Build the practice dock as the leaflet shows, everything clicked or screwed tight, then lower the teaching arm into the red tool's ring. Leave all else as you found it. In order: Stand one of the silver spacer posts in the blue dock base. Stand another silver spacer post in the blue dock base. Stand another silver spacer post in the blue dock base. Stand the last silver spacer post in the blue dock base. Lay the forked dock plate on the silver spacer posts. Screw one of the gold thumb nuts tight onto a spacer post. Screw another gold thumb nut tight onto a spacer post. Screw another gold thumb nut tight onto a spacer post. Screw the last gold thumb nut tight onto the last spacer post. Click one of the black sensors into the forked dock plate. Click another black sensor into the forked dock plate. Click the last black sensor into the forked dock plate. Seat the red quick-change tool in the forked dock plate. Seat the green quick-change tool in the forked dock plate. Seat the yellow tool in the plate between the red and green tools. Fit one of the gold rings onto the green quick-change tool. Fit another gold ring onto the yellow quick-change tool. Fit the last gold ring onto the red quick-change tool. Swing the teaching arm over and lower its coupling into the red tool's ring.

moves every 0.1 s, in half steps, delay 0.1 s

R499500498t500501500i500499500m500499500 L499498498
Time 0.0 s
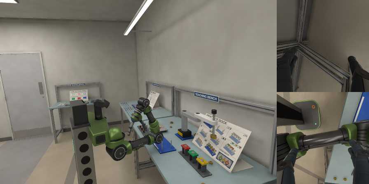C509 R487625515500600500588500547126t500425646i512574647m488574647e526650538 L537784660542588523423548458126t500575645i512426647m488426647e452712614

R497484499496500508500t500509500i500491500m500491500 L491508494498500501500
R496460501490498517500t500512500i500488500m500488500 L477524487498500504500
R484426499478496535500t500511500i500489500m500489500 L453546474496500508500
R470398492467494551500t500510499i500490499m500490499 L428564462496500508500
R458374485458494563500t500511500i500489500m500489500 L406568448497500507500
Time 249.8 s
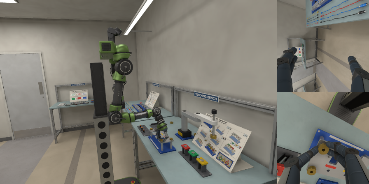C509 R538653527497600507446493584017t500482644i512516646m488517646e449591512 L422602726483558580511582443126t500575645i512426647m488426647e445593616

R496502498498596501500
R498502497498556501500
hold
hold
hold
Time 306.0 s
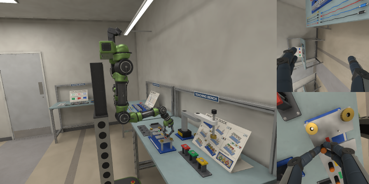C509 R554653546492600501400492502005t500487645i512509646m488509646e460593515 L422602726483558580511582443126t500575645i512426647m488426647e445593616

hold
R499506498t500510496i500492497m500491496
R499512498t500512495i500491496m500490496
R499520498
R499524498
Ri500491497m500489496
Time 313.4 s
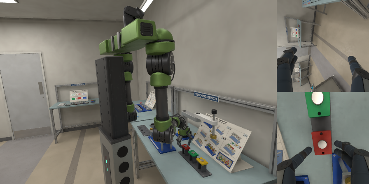C509 R581660513500600500403500476057t500462646i512537646m488537647e524593433 L422602618463558573526582448126t500575645i512426647m488426647e473593518

hold
Rt500508500i500492500m500492500
R499500496t500512500i500488500m500488500
Rt500512500i500488500m500488500
Rt500503499i500498499m500497499
Rt500512496i500492498m500491497
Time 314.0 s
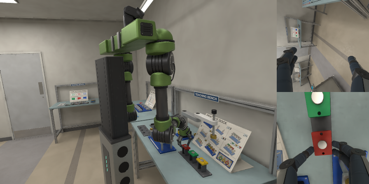C509 R581660513500600500403500476042t500470646i512529647m488529647e524593433 L422602618463558573526582448126t500575645i512426647m488426647e473593518

Rt500523491i500484495m500483494
R499498498t500527489i500480494m500479493
Rt500525490i500479494
Rt500526490i500477493m500477493
R499496498t500525491
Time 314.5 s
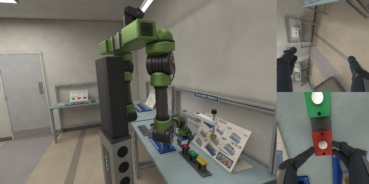C509 R581660513500600500403500476040t500473644i512529646m488529646e524593433 L422602618463558573526582448126t500575645i512426647m488426647e473593518

R499484498
R499470498
R499458498
R499454498
R499466498
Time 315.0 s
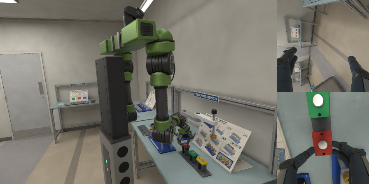C509 R580655513500600500403500476040t500473644i512529646m488529646e523593432 L422602618463558573526582448126t500575645i512426647m488426647e473593518

R499480498
hold
hold
hold
R499470498
R497444499
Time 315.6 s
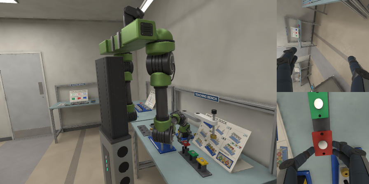C509 R580652513500600500403500476040t500473644i512529646m488529646e523593432 L422602618463558573526582448126t500575645i512426647m488426647e473593518

R488424511500498500500
R472420526500496500500
R452418547500494500500
R436418563500494500500
R420424574498494501500
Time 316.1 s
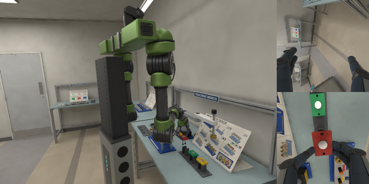C509 R576638518500600500404500474039t500473644i512529646m488529646e525593436 L422602618463558573526582448126t500575645i512426647m488426647e473593518

R409436579
R399462579498502501500
R392488576499506503500
R390514573499508503500
R392534572499508503500
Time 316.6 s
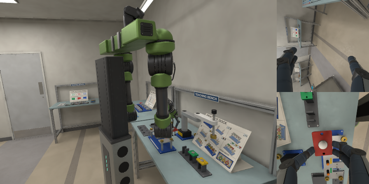C509 R558629534500600499404500474039t500473644i512529646m488529646e525592448 L422602618463558573526582448126t500575645i512426647m488426647e473593518

R402546565
R418554557498502501500
R446556537
R469558519
R487556506
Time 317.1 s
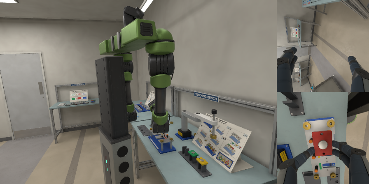C509 R541639546499600498403499476039t500473644i512529646m488529646e523590457 L422602618463558573526582448126t500575645i512426647m488426647e473593518

R496556498
R498554497
R499552496
R501538497
hold
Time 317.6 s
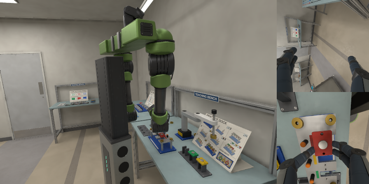C509 R540650546499600498403498476039t500473644i512529646m488529646e522590457 L422602618463558573526582448126t500575645i512426647m488426647e473593518

hold
hold
hold
R499498498501500502500
R497500499502498503500
R497502499
